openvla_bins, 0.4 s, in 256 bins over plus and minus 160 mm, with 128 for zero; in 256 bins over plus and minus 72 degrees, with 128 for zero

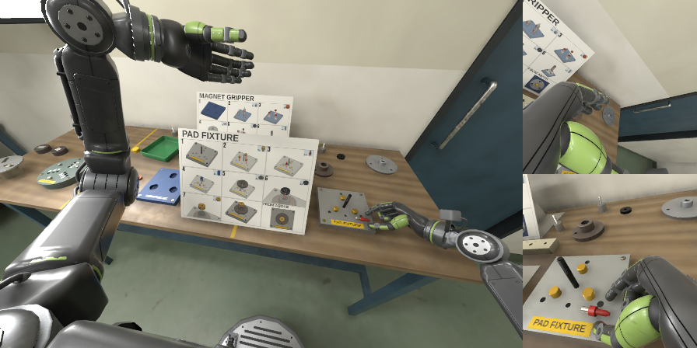R 352 144 560, -72 34 60, 27 -66 70, 17, tips 16 25 124, 15 69 125, 7 44 70, -10 40 64, -21 39 57. L -31 -229 320, 99 10 -1, -4 32 -95, 96, tips 15 12 123, 21 -106 124, 4 -106 125, -13 -107 122, -28 -104 102. Base. Head 10 44. Camera 1430, 0 -72 -69

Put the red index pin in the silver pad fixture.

126 128 128 128 128 128 33 128 131 128 128 125 128 128 128 129 128 128 129 128 128 129 128 128 128 128 128 128 255 128 128 128 128 128 128 128 128 128 128 128 128 128 128 128 128 128 128 128 128
